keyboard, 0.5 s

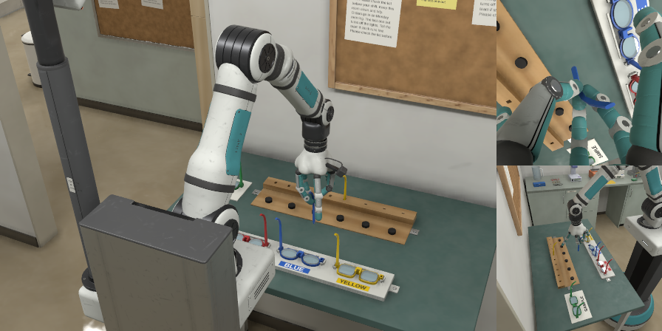R 126 1016 1369, -3 99 -14, -96 1 27, 0, tips 0 -6 145, 89 -29 145, 6 6 146, -5 7 147, -100 -32 140. Base. Camera 1146, -3 55 84, 100 5 0

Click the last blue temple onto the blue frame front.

> d15 r2 s104 k1 j1 z14 ring 0 -1 -1
